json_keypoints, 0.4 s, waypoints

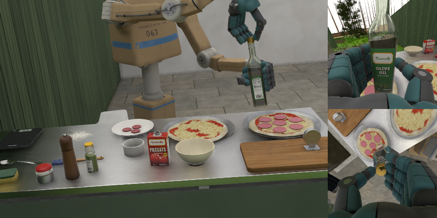R 693 4 401, 11 7 -99, -98 -15 -12, 24, tips 0 -32 181, 43 18 184, 14 18 184, -14 18 184, -43 18 184. L 715 23 196, 64 -77 1, -76 -63 -13, 55, tips 0 45 180, 43 -37 184, 14 -37 184, -14 -37 184, -43 -37 184. Camera 1755 -1454 741, -71 62 -34, 68 73 -10
{"right": {"points": [680.2, -5.1, 520.2, 714.8, 6.8, 403.8, 671.4, 0.4, 398.6], "thumb": [0.0, -31.9, 180.5], "index": [42.7, 18.2, 183.7], "middle": [14.2, 18.2, 183.7], "ring": [-14.2, 18.1, 183.7], "little": [-42.7, 18.1, 183.7]}, "left": {"points": [638.4, 115.8, 195.4, 686.2, -0.4, 191.2, 743.8, 47.3, 200.9], "thumb": [0.0, 44.6, 179.7], "index": [42.7, -36.6, 183.6], "middle": [14.2, -36.6, 183.6], "ring": [-14.2, -36.6, 183.6], "little": [-42.7, -36.5, 183.6]}}

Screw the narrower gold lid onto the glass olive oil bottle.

{"right": {"points": [681.3, -7.8, 516.2, 708.5, 2.8, 398.9, 679.9, -1.5, 395.5], "thumb": [0.0, -27.1, 179.5], "index": [42.7, 15.9, 183.0], "middle": [14.2, 16.4, 183.0], "ring": [-14.2, 15.9, 183.0], "little": [-42.7, 15.9, 183.0]}, "left": {"points": [638.0, 116.3, 197.0, 691.5, 4.8, 193.7, 737.7, 43.1, 201.5], "thumb": [0.0, 17.3, 173.5], "index": [42.7, -23.7, 180.6], "middle": [14.2, -23.7, 180.6], "ring": [-14.2, -23.7, 180.6], "little": [-42.7, -21.4, 179.6]}}
